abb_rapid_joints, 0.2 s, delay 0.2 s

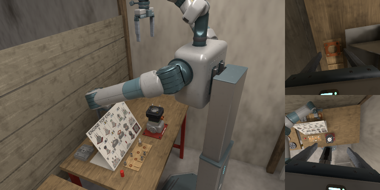R joints 133 24 -90 103 -47 97 -98, 438 -61 705, 0 0 -100, 0 -100 0, 128. L joints 68 24 -95 65 -103 69 -31, 692 186 81, 0 0 -100, -97 -26 0, 95. Torso joints 926. Base. Camera -313 865 977, 57 -65 -50, -77 -63 -6
T_ROB_R: MoveAbsJ [133.4,24.2,-90.4,103.3,-47.2,97.2,-98.3], vmax, fine, tool0;
T_ROB_R: g_MoveTo 128.0;
T_ROB_L: MoveAbsJ [68.2,23.6,-95.4,64.6,-102.7,69.0,-30.8], vmax, fine, tool0;
T_ROB_L: g_MoveTo 95.4;
Set_torso [926.3];
Set_base [0.0,0.0,0.0];

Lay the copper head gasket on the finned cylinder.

T_ROB_L: MoveAbsJ [65.9,22.1,-95.8,61.0,-103.5,66.4,-32.3], vmax, fine, tool0;
